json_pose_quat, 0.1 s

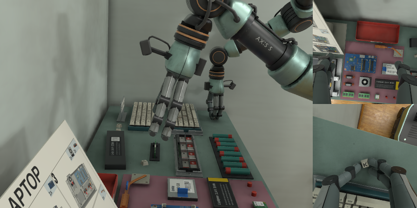R 286 -557 820, 0 0 -100, -27 96 0, 16, tips 0 -17 146, 12 16 147, -12 15 146. L 541 237 1038, 31 0 -95, 0 -100 0, 126, tips 0 75 145, 12 -74 147, -12 -74 147. Base. Camera 577 953 1255, -4 -97 -26, -100 3 5
{"right": {"position": [0.286, -0.557, 0.820], "rotation": [0.001, 0.135, -0.991, 0.000], "gripper": 0.016, "thumb": [0.000, -0.017, 0.146], "index": [0.012, 0.016, 0.147], "middle": [-0.012, 0.015, 0.146]}, "left": {"position": [0.541, 0.237, 1.038], "rotation": [0.002, -0.988, 0.000, -0.157], "gripper": 0.126, "thumb": [0.000, 0.075, 0.145], "index": [0.012, -0.074, 0.147], "middle": [-0.012, -0.074, 0.147]}, "base": [0.000, 0.000, 0.000]}

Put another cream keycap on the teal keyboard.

{"right": {"position": [0.286, -0.557, 0.816], "rotation": [0.004, 0.135, -0.991, -0.002], "index": [0.012, 0.015, 0.146], "middle": [-0.012, 0.016, 0.147]}, "left": {"position": [0.541, 0.236, 1.038], "rotation": [0.001, -0.988, 0.000, -0.157]}}
